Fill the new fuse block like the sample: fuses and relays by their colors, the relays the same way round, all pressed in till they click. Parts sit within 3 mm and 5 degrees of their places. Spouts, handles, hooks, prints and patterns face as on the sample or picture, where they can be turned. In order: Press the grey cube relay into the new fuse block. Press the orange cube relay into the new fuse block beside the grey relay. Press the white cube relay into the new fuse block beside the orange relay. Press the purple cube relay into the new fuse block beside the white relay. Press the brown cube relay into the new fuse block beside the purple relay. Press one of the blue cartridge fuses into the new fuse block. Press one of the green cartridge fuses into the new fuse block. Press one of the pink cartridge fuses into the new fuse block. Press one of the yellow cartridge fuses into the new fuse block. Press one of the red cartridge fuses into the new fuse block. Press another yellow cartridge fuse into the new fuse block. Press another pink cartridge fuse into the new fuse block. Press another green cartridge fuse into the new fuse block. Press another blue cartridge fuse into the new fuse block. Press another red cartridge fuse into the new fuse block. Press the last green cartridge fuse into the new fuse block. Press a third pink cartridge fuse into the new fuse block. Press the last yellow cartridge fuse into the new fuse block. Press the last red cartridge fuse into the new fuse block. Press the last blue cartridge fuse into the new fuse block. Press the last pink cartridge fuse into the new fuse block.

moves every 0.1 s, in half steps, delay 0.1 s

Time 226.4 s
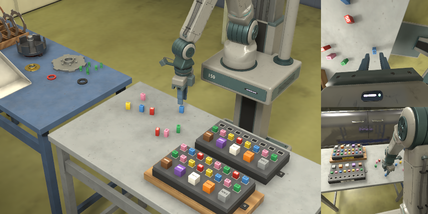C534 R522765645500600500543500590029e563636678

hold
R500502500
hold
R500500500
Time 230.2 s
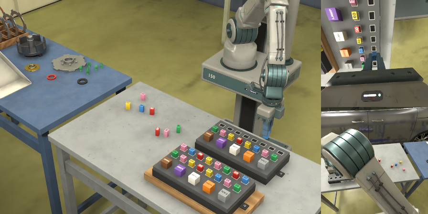C534 R597754574500600501564500576012e603652649

R537524464
R516530484
R503524495
R500512500
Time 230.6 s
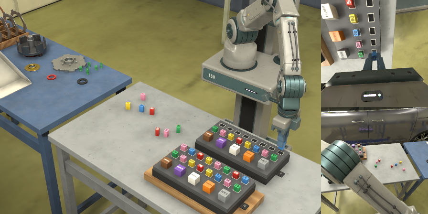C534 R604759568500600500566500575012e605658644

hold
hold
R500500500500502500500
hold
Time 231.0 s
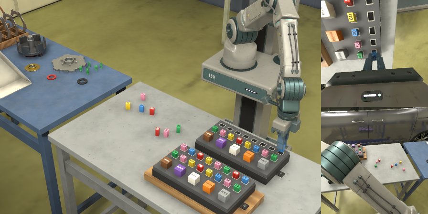C534 R604760568500600500566500575012e606658644

R500500500500500500500
hold
R497504501
R497510501
R500514500
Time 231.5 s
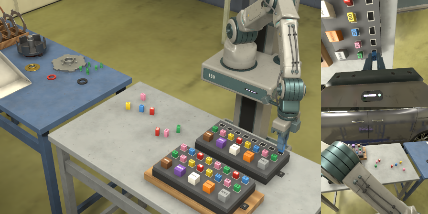C534 R604761568500600500566500575012e605659644

R500516500
R500526500
R500534500500502500500
R500534500
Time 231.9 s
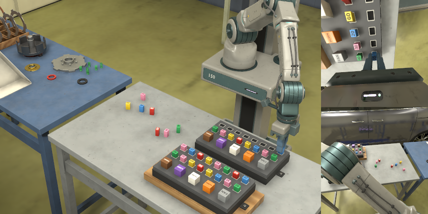C534 R604764567500600500566500575012e606660643

R500532500
R500528500
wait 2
R500518500
R500508500
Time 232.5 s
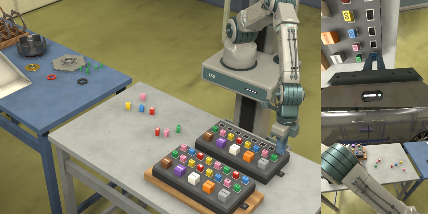C534 R604765567500600500567500574012e606661642

R500502500
R500498500
hold
hold
R500496500500500500510
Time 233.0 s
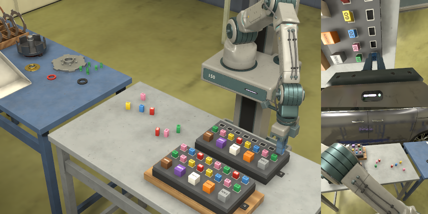C534 R604765567500600500567500574012e606660643

hold
hold
hold
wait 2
R499484502
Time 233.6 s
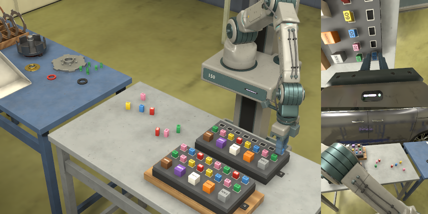C534 R604765567500600500567500574022e606660643

R495468504
R470458518500496500500
R442460538500492500507
R417474554500490500500
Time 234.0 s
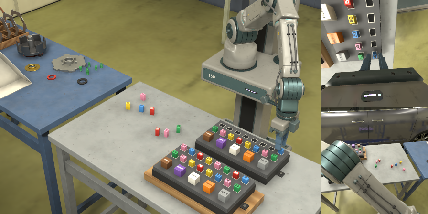C534 R600758570500600500565500576025e603654648

R405492563500490500500e446456536
R399502566500488500500
R397502568500488500500
R400502567500486500500
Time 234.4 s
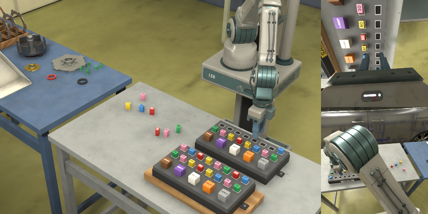C534 R580756583500600500559500581029e591645655

R400504567502486501500
R397504568502486501500
R399502566500486500500
R399502566500486500500
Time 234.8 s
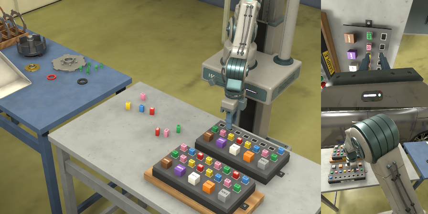C534 R556757600500600500549500587029e581641662

R399504566500488500500
R399504566500488500500
R399502566502486501500
R399502566502486501500
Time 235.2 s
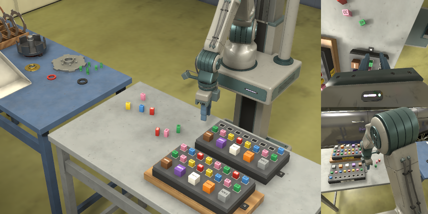C534 R537758612500600500542500591029e570639667

R399504566500486500500
R397504568500488500500
R397504568500488500500
R399504566499488502500
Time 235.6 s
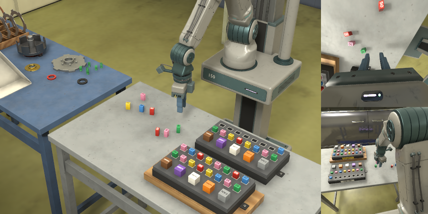C534 R515758627500600500533500595029e559640672

R403506564499488502500
R415512556502490501500
R433522544502492501500
R461530524
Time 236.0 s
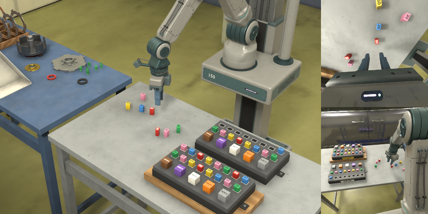C534 R496761640500600500525500597029e549643675

R485532511
R496524502
R500512500500500500500
hold
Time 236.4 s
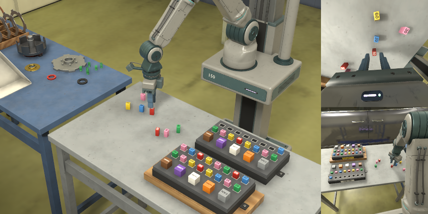C534 R492766642500600500524500597029e546645674

hold
hold
R500516500
R501532498
R501534498
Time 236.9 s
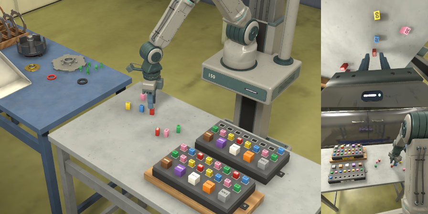C534 R492769642500600500524500597029e544647673

R502524501
R499512502
hold
hold
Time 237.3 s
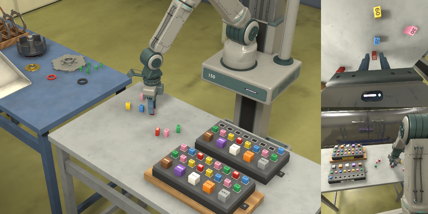C534 R492773642500600500524500597029e543648672

R500498500500498500471
hold
R500500500500500500500
hold
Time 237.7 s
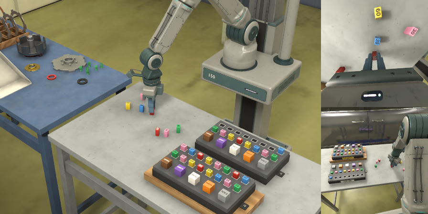C534 R492773642500600500523500597012e543648672

hold
hold
R500484500
R504466498500496500500
R522448486500482500500
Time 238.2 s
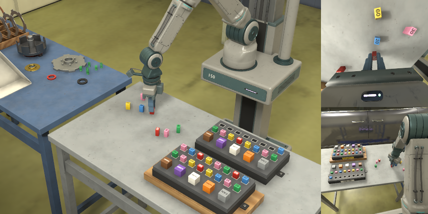C534 R493768641500600500521500598012e544647673

R546440471500464500500
R571448454500448500500
R588464442500440500500
R597480436500436500500
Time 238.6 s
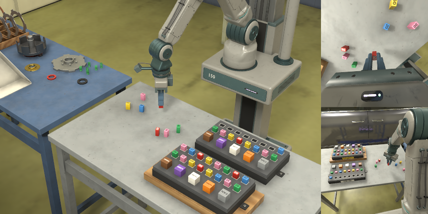C534 R506759633500600500488500599012e554640676

R600486435500432500500
R599490437500430500500
R597490436500428500500
R596490438500428500500
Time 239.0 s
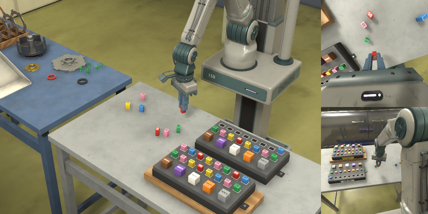C534 R527756619499600500440500580012e561638674

R595490439500428500500
R595490439501428498500
R595490439499428497500
R594492438498428499500
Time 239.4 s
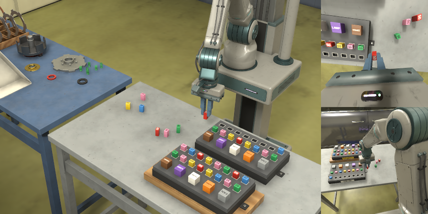C534 R548754606500600500407500538012e566639670

R595490439500428500500
R596490438500428500500
R596490438500430500500
R596490438498430499500
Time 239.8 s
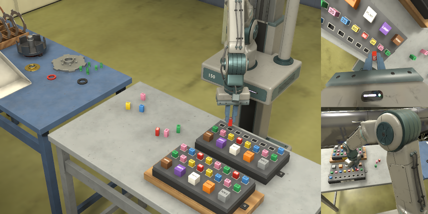C534 R568752592500600501401500486012e569642663

R600490435498432499500
R600496435498434499500
R596504438500438500500
R580520448500448500500
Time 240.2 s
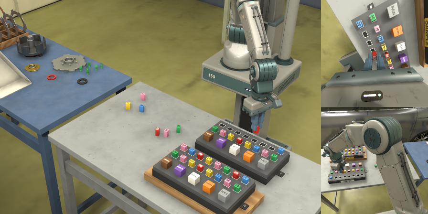C534 R589752579500600500420500440012e574649653

R560532462498460499500
R534538479498476499500e502532470
R513534492498490499500e496522481
R501524498e497512491
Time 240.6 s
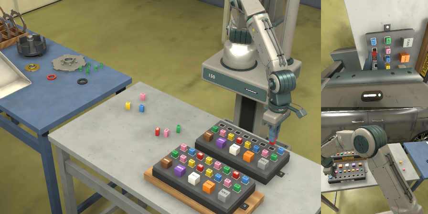C534 R598759573500600500434500425012e575656646

R499510502500500500500e498504496
R499504502
hold
hold
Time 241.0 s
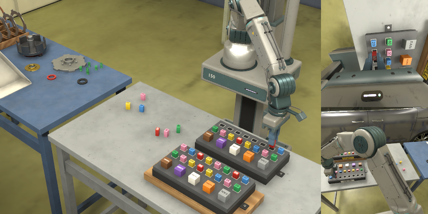C534 R598760573500600500434500425012e575657645

hold
R501506498
R502514497497500501500
R501518498
R500518500
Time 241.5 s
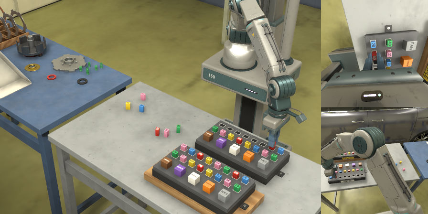C534 R598763573500600499434499425012e575657645

R497526501
R498542499
R498548499
R498552499
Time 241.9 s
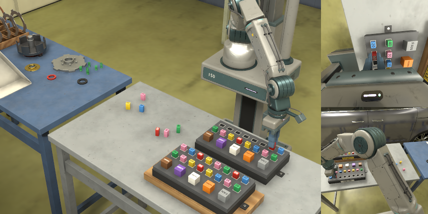C534 R598763573501600498434499425012e575658644

R497554501
R500506493500500500500
hold
R501506496
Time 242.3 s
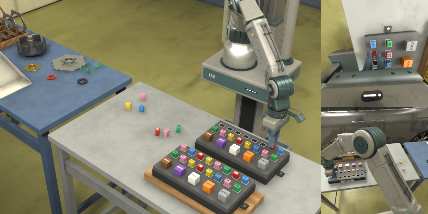C534 R598763572501600498434499425012e575657645

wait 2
R500504500
R500502500
R500500500
R500498500
R500494500
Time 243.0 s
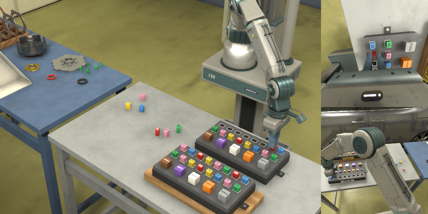C534 R598762572501600498434499425012e575657645

R498494503502500501500
R497496508505500503500
R499498509507500505500
hold
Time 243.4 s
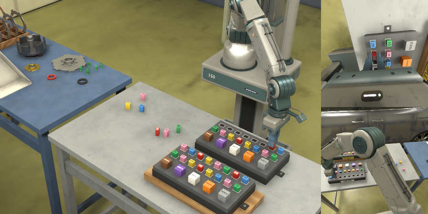C534 R598762573499600501434500425012e575657645

hold
R500502500
hold
hold
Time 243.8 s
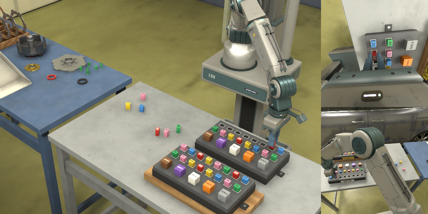C534 R598762573499600501434500425012e576657644

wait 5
R499500502498500499500
R499506502
R500514500
R500526500
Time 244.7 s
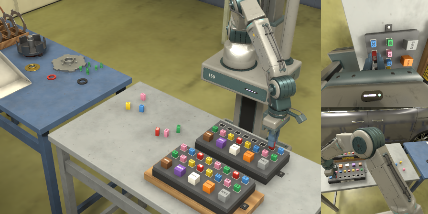C534 R598763573499600500434500425012e575658644

R499532502
R499532502
R500534500
R500530500502500501500
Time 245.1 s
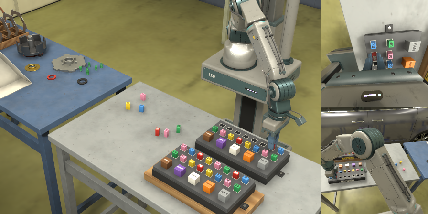C534 R598765573499600500434499425012e575659643

R499526502
hold
hold
R499518502
R499508502
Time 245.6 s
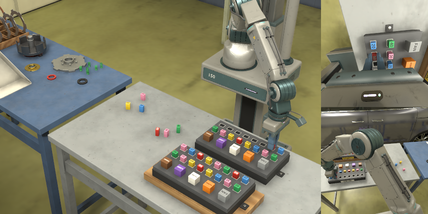C534 R598765573498600500434499425012e576659643

R499502502
R499498502
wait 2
R500498500500500500510
hold
